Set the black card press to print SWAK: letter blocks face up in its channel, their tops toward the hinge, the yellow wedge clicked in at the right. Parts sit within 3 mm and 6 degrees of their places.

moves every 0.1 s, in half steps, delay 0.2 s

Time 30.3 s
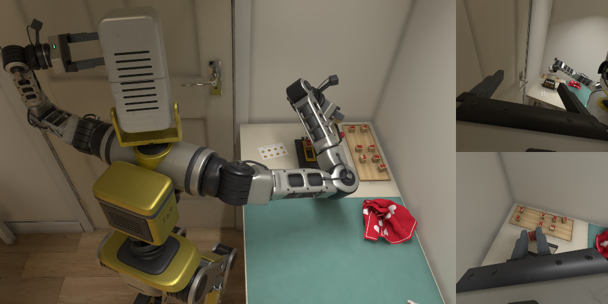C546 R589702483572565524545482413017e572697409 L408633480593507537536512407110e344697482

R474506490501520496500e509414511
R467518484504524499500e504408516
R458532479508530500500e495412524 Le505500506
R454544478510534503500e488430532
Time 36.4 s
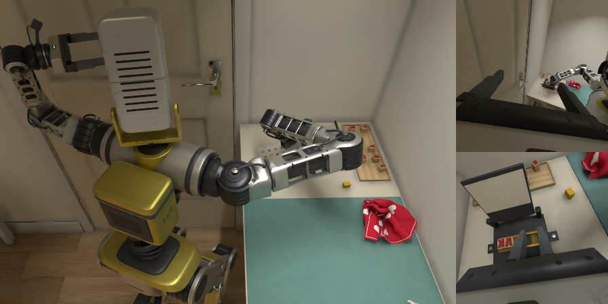C546 R569732470571571500501500400023e573672415 L408633480593507537536512407110e344697482

R523438478464454487500
R531446474455444482500e507474444
R535456473449440481500e507482435
R538468478447440482500e506494433
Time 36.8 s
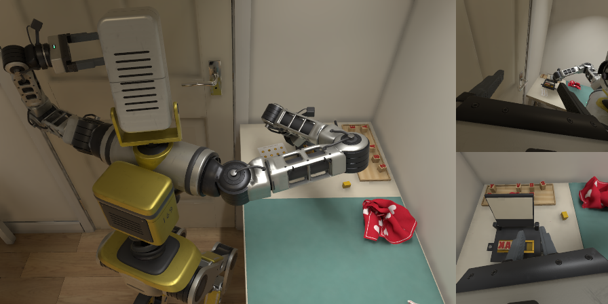C546 R573720466575566505522483404030e574667407 L408633480593507537536512407110e344697482

R542478479444442483500e504506430
R544492484444442485500e502514430
R546502487443442489500e499520433
R548512492442442493500e498526439
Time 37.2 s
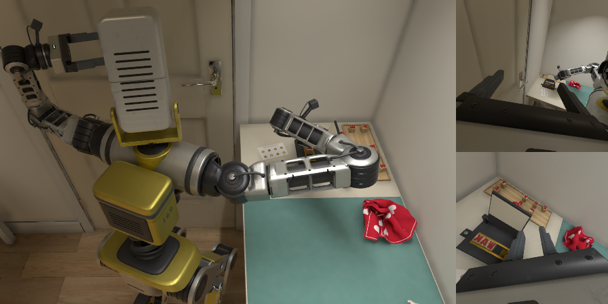C546 R581712461579560515554446435030e575666393 L408633480593507537536512407110e344697482

R552518493441442495500e494528444
R554526495442442499500
R553528497443442504500
R551530499442440505500
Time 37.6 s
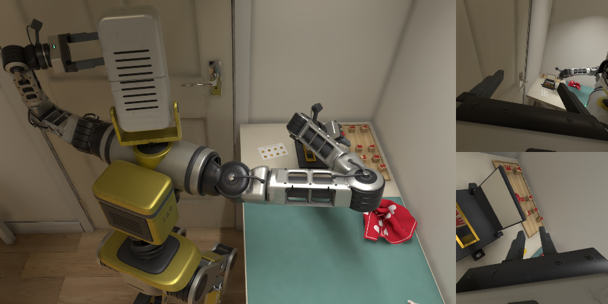C546 R591714459574563522566426489030e575671380 L408633480593507537536512407110e344697482

R551530499443438508500
R551530499447438511500
R551530499448438514500
R548528500451434517500
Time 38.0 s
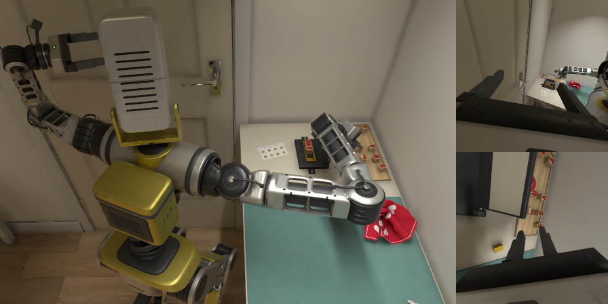C546 R602721459562575522560436548030e574673375 L408633480593507537536512407110e344697482

R548526500455432518500
R546524499459432519500
R544520499460432521500
R540516498465434521500
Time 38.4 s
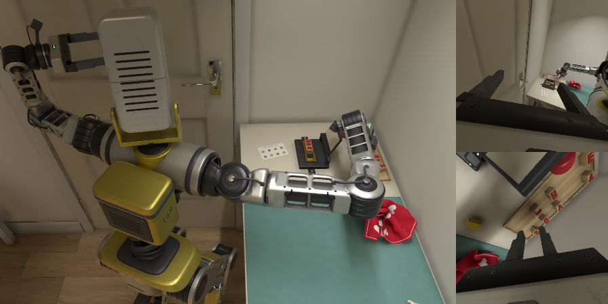C546 R613727459542589518533467588030e575672379 L408633480593507537536512407110e344697482

R537514496471440520500
R530512497478450518500
R523510499485460514500
R515508498491472510500
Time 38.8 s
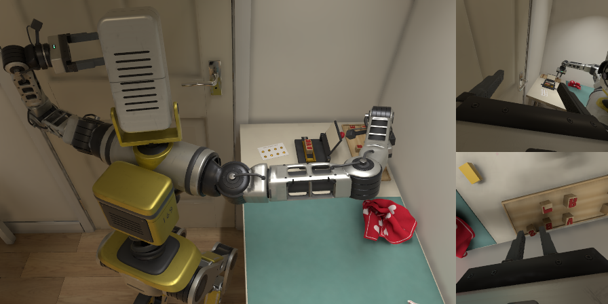C546 R622731458522597508491493599030e576669391 L408633480593507537536512407110e344697482

R509506498494484505500
R504504499498492501500
R502504499
R502502499500500500500
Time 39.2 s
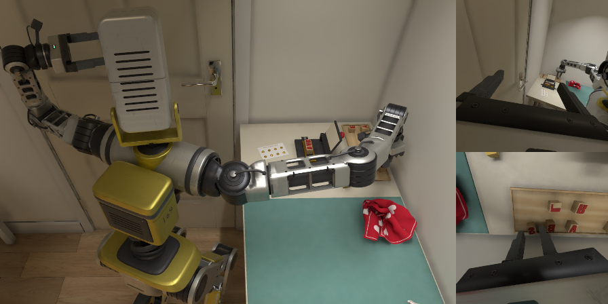C546 R625733458512599504470500595030e576669399 L408633480593507537536512407110e344697482

hold
hold
hold
R500508500500498500500
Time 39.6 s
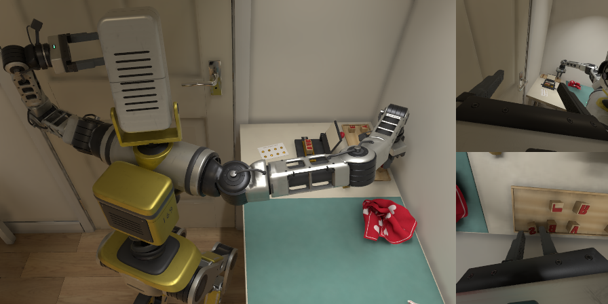C546 R626733458512599504468500595030e576669399 L408633480593507537536512407110e344697482

R500516500500496500500
R501522498
R501522498
R500518500
R500512500
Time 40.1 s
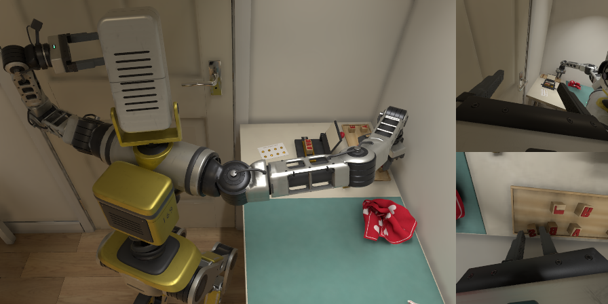C546 R626736458512599504467500594030e576670399 L408633480593507537536512407110e344697482

hold
hold
R500500500500500500470
hold
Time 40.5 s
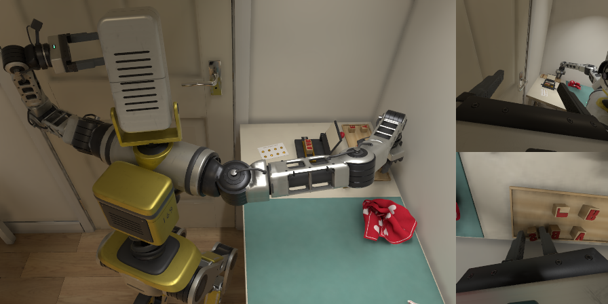C546 R626739458512599504467500594030e576671399 L408633480593507537536512407110e344697482

hold
hold
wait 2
R500490500
R500478500
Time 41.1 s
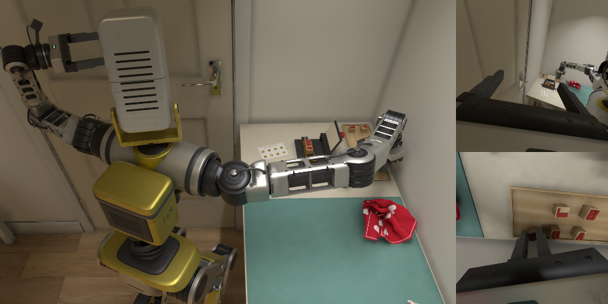C546 R626739458512599504467500594017e576671399 L408633480593507537536512407110e344697482

R500460500500502500500
R498448501502506501500
R491448502508520502500
R484456499513536506500
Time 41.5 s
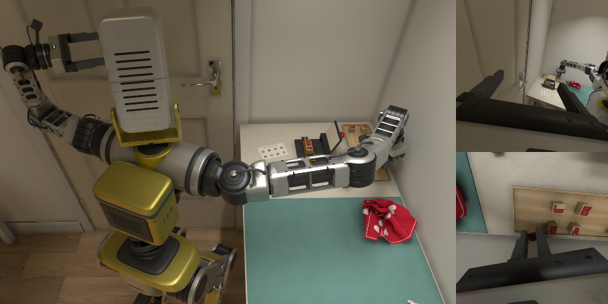C546 R626733458512599504468500595017e576670399 L408633480593507537536512407110e344697482

R478462497518552510500
R471464498521564513500
R465468498524570516500
R461472499526574518500
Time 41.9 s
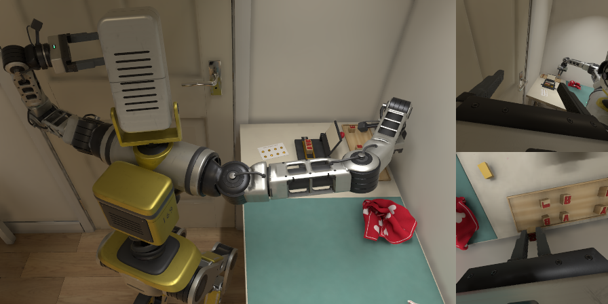C546 R622723458509599512498488599017e576668393 L408633480593507537536512407110e344697482

R457476497525576522500
R452480498524574524500
R448484499523574528500
R444486498520574529500
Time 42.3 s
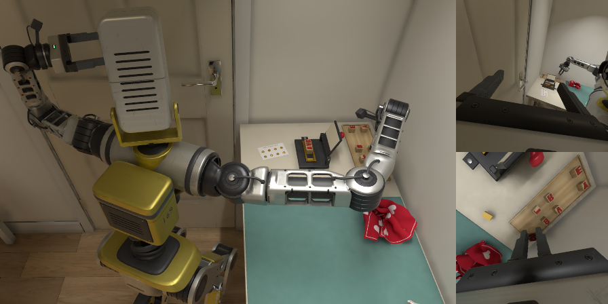C546 R613717457506596526551475582017e575670382 L408633480593507537536512407110e344697482

R439492500517574532500
R435498501514574536500
R432506504510574536500
R429510508504574537500
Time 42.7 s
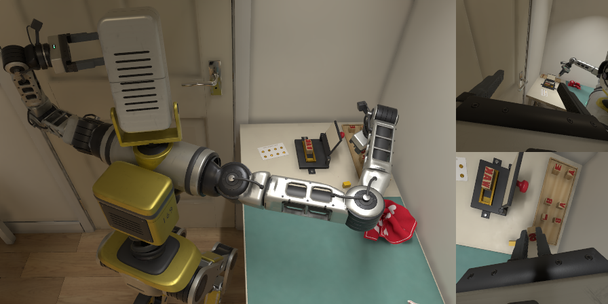C546 R601715457502593537590482540017e573675371 L408633480593507537536512407110e344697482

R429516512495572536500
R434522518487572536500
R442524520481574534500
R447524522478574531500e513470546 Le500498500
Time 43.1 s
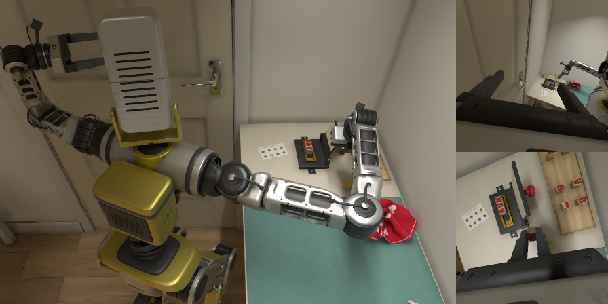C546 R586718459498593537599507487017e572677368 L408633480593507537536512407110e344697482

R456524522475574528500
R463520524474574524500
R468524524472574523500
R474520524471574519500
